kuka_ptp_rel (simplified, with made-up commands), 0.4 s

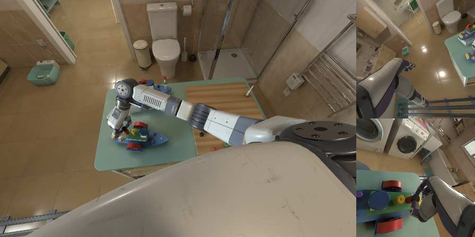R joints 42 1 -50 72 67 -85 -74, 474 102 108, 5 4 -100, -51 86 1, 10, tips 18 29 106, 18 63 108, 7 45 63, -10 43 56, -22 42 51. L joints -49 78 99 113 95 -103 11, 338 506 531, 0 0 -100, -100 0 0, 96, tips 15 12 123, 21 -106 124, 4 -106 125, -13 -107 122, -28 -104 102. Torso joints 872. Base. Head -23 60. Camera 112 -26 707, 46 -19 -87, -39 -92 0

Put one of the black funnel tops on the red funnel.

R: PTP_REL {A1 -0.15, A2 -0.02, A3 -0.07, A4 -0.42, A5 -0.05, A6 0.28, A7 -0.40}
R: GRIP(0.0)
L: PTP_REL {A1 -0.03, A2 0.02, A3 -0.05, A4 -0.06, A5 -0.03, A6 0.06, A7 -0.04}
